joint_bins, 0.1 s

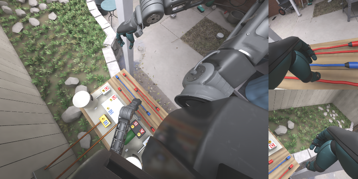R joints 23 124 -21 138 89 -42 47, 406 -358 515, 0 0 -100, 100 0 0, 34, tips 15 23 124, 24 71 125, 6 71 125, -10 40 66. L joints 18 12 -75 101 34 -62 -7, 206 -152 133, -17 4 -98, -10 99 6, 34, tips 15 -22 125, 24 -71 125, 6 -71 126, -10 -40 66. Torso joints 485. Base. Camera 185 -46 900, 15 -28 -95, -88 -48 0

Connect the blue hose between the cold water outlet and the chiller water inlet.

128 128 128 128 128 128 128 91 128 128 128 128 128 128 128 128 128 128 128 128 130 122 124 114 143 131 111 91 128 128 128 128 128 128 128 128 128 128 128 128 128 128 128 128
